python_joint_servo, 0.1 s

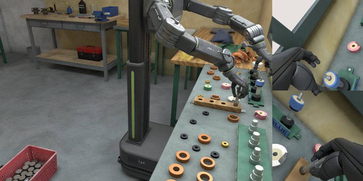R joints 63 65 -94 106 32 -45 68, 512 -295 81, 0 0 -100, 100 0 0, 9, tips 12 28 104, 21 50 106, 5 50 105, -8 34 54, -18 33 49. L joints 76 -6 -90 52 56 -51 39, 610 -152 161, -1 -2 -100, -86 51 0, 57, tips 13 -4 105, 20 -74 105, 5 -74 105, -8 -34 55, -18 -33 50. Torso joints 779. Base. Camera 442 -1351 563, -35 83 -43, 92 39 0
right.servo_j([1.096, 1.126, -1.639, 1.844, 0.558, -0.791, 1.187])
right.gripper.move(0.009)
right.move_thumb(0.012, 0.028, 0.104)
right.move_index(0.021, 0.050, 0.106)
right.move_middle(0.005, 0.050, 0.105)
right.move_ring(-0.008, 0.034, 0.054)
right.move_little(-0.018, 0.033, 0.049)
left.servo_j([1.318, -0.113, -1.575, 0.915, 0.986, -0.883, 0.672])
left.gripper.move(0.057)
left.move_thumb(0.013, -0.004, 0.105)
left.move_index(0.020, -0.074, 0.105)
left.move_middle(0.005, -0.074, 0.105)
left.move_ring(-0.008, -0.034, 0.055)
left.move_little(-0.018, -0.033, 0.050)
torso.move(0.779)
base.move(0.000, 0.000, 0.000)

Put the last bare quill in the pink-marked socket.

right.servo_j([1.111, 1.138, -1.635, 1.867, 0.574, -0.808, 1.178])
right.gripper.move(0.000)
right.move_thumb(0.013, 0.039, 0.101)
right.move_index(0.019, 0.043, 0.103)
right.move_middle(0.005, 0.046, 0.103)
right.move_ring(-0.008, 0.034, 0.052)
right.move_little(-0.017, 0.033, 0.047)
left.servo_j([1.336, -0.051, -1.605, 1.062, 0.959, -0.915, 0.764])
